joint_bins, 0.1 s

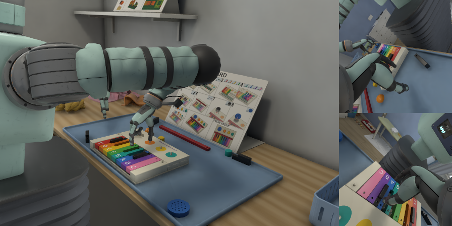R joints 96 38 -93 94 157 -98 -82, 381 -61 98, 2 -1 -100, -100 3 -2, 37, tips 13 6 105, 13 73 105, 6 37 62. L joints 43 69 -35 107 139 -96 -43, 406 243 101, 0 0 -100, 36 93 0, 38, tips 13 -5 104, 13 -74 106, 5 -37 62. Torso joints 218. Base. Camera -96 -758 474, 61 72 -32, 77 -64 4

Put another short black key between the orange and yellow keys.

131 141 128 139 111 141 139 116 128 128 128 128 128 128 128 128 128 116 132 131 140 122 135 124 126 128 128 128 128 128 128 128 128 128 128 128 128 128
